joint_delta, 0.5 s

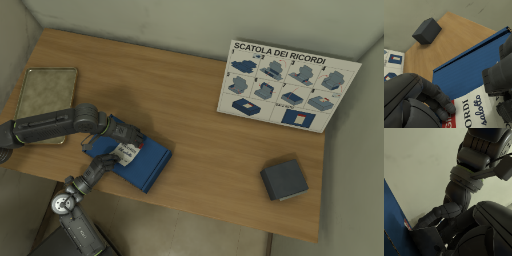R joints 52 5 -62 100 -30 -78 44, 607 52 888, 79 -19 -59, 62 28 74, 0, tips 13 34 104, 21 43 105, 4 41 105, -9 37 47, -18 35 43. L joints 99 19 -97 52 115 -57 -27, 679 67 870, 1 -1 -100, -59 81 -2, 25, tips 12 -21 104, 18 -59 105, 4 -59 105, -11 -59 102, -23 -61 92. Torso joints 532. Base. Camera 658 -278 1769, 23 25 -94, 71 -70 -1

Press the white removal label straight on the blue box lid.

R500500500499501501500500t500502499i499499500m500499499r500500500l500500500 L496498500495501500496501t501501500i500500500m500500500l500500500 B500500500
